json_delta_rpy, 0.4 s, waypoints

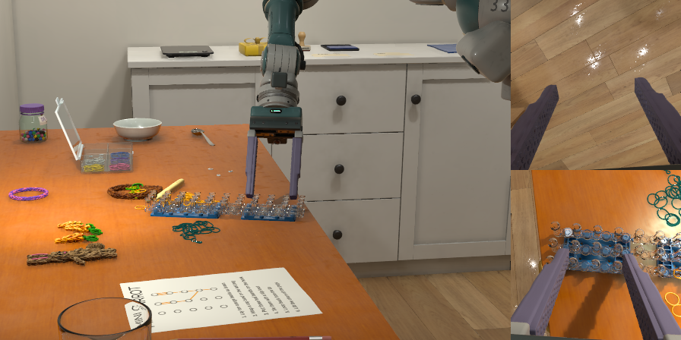R 422 -259 35, 53 31 -79, 50 -87 0, 56. L 392 300 40, 4 -4 -100, -92 -38 -2, 80. Camera 1454 477 396, -78 -58 -25, -60 80 0

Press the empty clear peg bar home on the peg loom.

{"right": {"position": {"x": 1.8, "y": -22.1, "z": -1.0}, "rotation": {"roll": -0.1, "pitch": 0.2, "yaw": 11.6}, "grip": 0.58}, "left": {"position": {"x": -0.1, "y": 0.0, "z": 0.2}}}
